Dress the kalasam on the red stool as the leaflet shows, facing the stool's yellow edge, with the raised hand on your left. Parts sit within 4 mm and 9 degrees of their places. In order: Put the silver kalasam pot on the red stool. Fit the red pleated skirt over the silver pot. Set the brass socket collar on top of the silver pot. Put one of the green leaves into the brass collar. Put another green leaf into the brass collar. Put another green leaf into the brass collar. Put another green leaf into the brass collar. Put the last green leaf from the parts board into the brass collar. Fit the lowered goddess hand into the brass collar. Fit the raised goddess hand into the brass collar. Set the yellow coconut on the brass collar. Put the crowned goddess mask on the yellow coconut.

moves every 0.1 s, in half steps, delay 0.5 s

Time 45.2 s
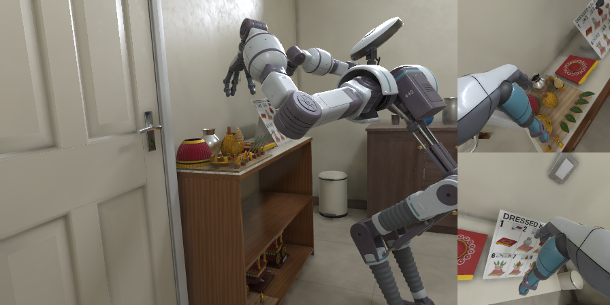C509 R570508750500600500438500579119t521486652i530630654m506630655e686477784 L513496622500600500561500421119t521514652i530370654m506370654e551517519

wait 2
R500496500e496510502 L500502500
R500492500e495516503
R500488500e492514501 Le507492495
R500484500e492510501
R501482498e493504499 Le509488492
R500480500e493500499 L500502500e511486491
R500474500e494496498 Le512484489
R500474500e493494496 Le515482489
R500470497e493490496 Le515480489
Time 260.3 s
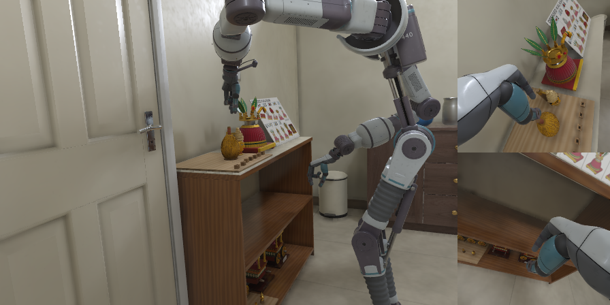C509 R609623709483598491421492561015t521533653i523582655m509554593e747529699 L503518649503600496541495409014t522466653i523418655m509446592e516436515

L495510493500478503500e494508513
hold
hold
L502500501499500502500
hold
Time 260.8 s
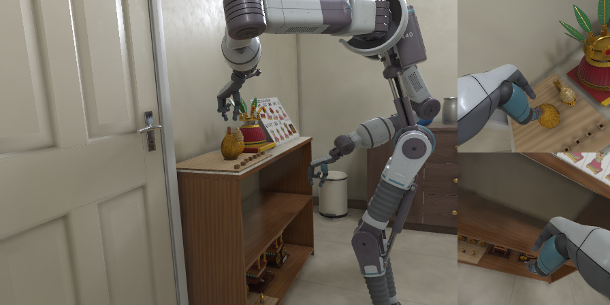C509 R609623709483598491421492561015t521533653i523582655m509554593e747529699 L500524645501600500584499445014t522466653i523418655m509446592e515443517

hold
Lt499503501i500495501m500500503
Lt499516503i500482502m499500518
Lt500529502i503468501m497479546
Lt500539499i505461498m496441556
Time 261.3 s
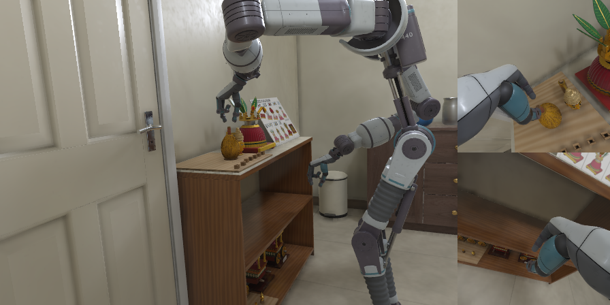C509 R609623709483598491421491561015t521533653i523582655m509554593e747529699 L499525644500600500589500454014t522466653i523418655m509446592e514444519

Lt501530497i506472497m498428539
Lt500519496i504485497m500447514
Lm501475501
Lt500504499
hold
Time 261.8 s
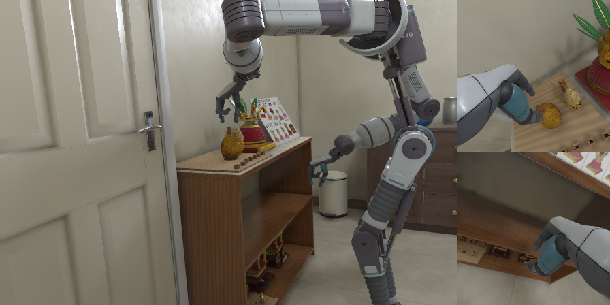C509 R609623709483598491421491561015t521533653i523582655m509554593e747529699 L499526644500600500589500454039t521481656i524399657m508444615e514444519

hold
L498508499t500494501i500502500m500501499
L498520499t500491502i500505501m500504500
L498538499t500492501i500507500m500507500
L497552500t500494500i501505499m500510500
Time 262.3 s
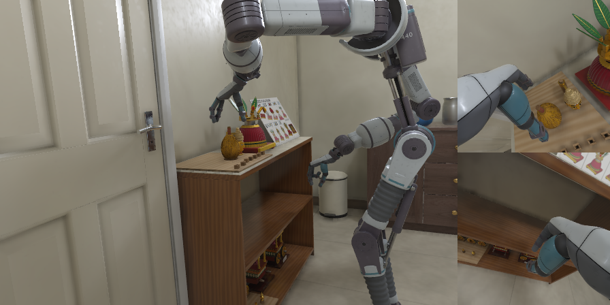C509 R609623709483598491421492561015t521533653i523582655m509554593e747529699 L499526644500600500589500454119t521513652i529371654m506371655e514444519

L497566500i501501499m500504500e498528512
L497574500i500499499m500504500e497530513
L499574502t500498500i500501500m500501500e498534512
L500572500t500494501i500504500m500503500e498536512
L500556500t500501500i500501500m500501500e501528508
